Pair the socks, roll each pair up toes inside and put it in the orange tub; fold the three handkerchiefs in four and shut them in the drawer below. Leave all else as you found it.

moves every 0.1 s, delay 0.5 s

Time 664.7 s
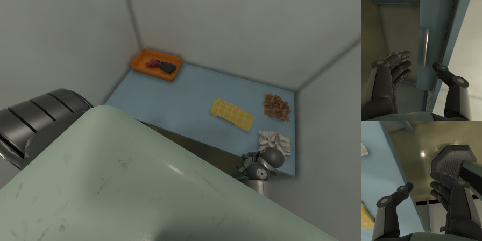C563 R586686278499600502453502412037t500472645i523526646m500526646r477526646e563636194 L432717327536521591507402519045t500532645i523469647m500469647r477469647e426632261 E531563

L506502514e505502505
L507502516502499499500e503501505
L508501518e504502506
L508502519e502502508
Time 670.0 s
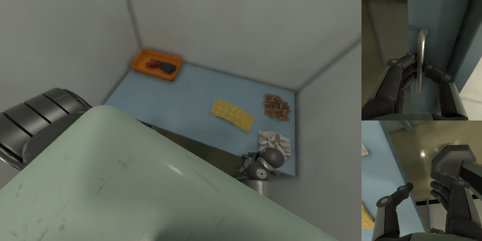C563 R586686278499600502453502412037t500472645i523526646m500526646r477526646e563636194 L442719351535517592506401516000t500503643i523496645m500491647r477496645e427633271 E531563

L491500477
L490500475
L489500472
L488500470
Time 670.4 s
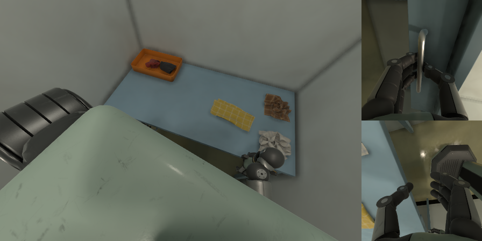C563 R586686278499600502453502412037t500472645i523526646m500526646r477526646e563636193 L441719350536517592506401516000t500503643i523496645m500491647r477496646e427633270 E531563

L488500468
L487500467
L487499467
L487499467
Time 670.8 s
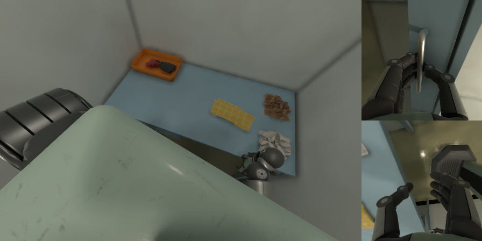C563 R586686278499600502453502412037t500472645i523526646m500526646r477526646e563636194 L438719342536517592506401516000t500504643i523496645m500491647r477496646e427633267 E531563

L487500467
L487500467
L487499468
L488499469
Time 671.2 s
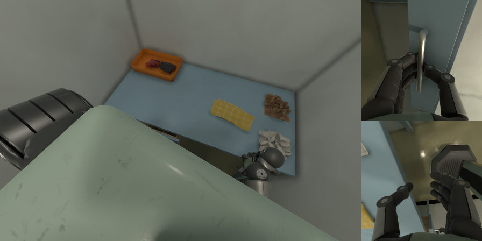C563 R586686278499600502453502412037t500472645i523526646m500526646r477526646e563636194 L434719331536517592506401516000t500504643i523496645m500491647r477496646e429634261 E531563

L488500471
L489500473
L490499475
L491499477
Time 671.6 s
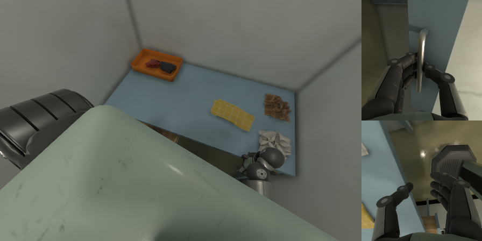C563 R586686278499600502453502412037t500472645i523526646m500526646r477526646e563636194 L430719320536517592506401516000t500503643i523495645m500491647r477496646e430633255 E531563

L492499481
L493499484
L494499486
L495499488
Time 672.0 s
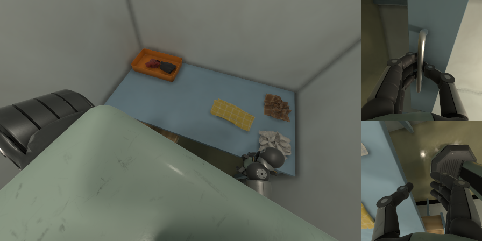C563 R586686278499600502453502412037t500472645i523526646m500526646r477526646e563636194 L427719311536517592506401516000t500503643i523495645m500491647r477496646e430632251 E531563

L495499490
hold
hold
hold
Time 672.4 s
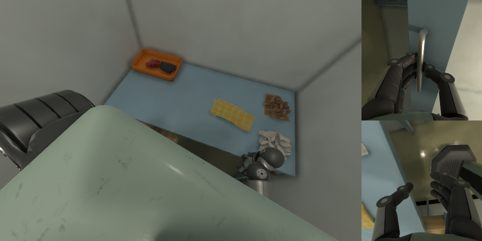C563 R586686278499600502453502412037t500472645i523526646m500526646r477526646e563636194 L425719307536517592506401516000t500503643i523495645m500491647r477496646e430631248 E531563

L496499492
L496499491
L495499489
L495499488
L494499487
L494499487
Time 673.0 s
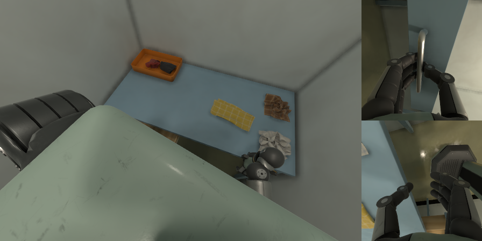C563 R586686278499600502453502412037t500472645i523526646m500526646r477526646e563636194 L424719305536517592506401516000t500503643i523495645m500491647r477496646e430631248 E531563

L495499487
L495499488
L495499488
L494499487
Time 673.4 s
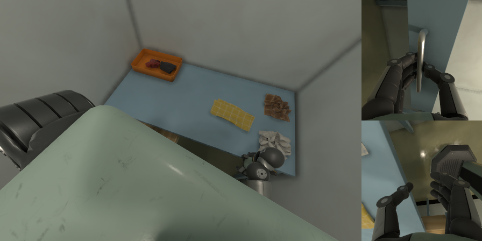C563 R586686278499600502453502412037t500472645i523526646m500526646r477526646e563636194 L424719304536517592506401516000t500503643i523495645m500491647r477496646e430631247 E531563

L494499487
L495499488
L495499488
L494499487
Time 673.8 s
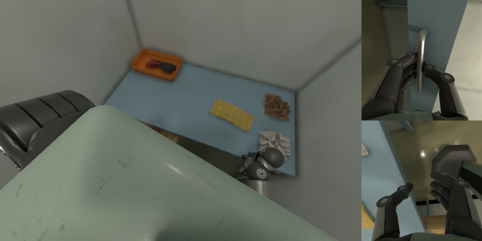C563 R586686278499600502453502412037t500472645i523526646m500526646r477526646e563636194 L423719301536517592506401516000t500503643i523495645m500491647r477496646e430631246 E531563

L494499487
L494499488
L495499488
L494499487
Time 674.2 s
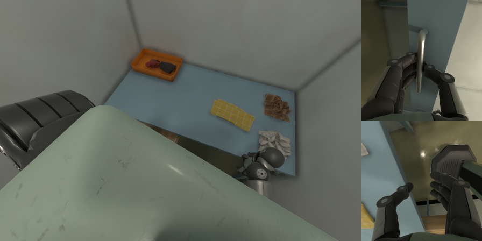C563 R586686278499600502453502412037t500472645i523526646m500526646r477526646e563636194 L422719299536517592506401516000t500503643i523495645m500491647r477496646e430631246 E531563

L494499487
L494499487
L494499487
L494499487
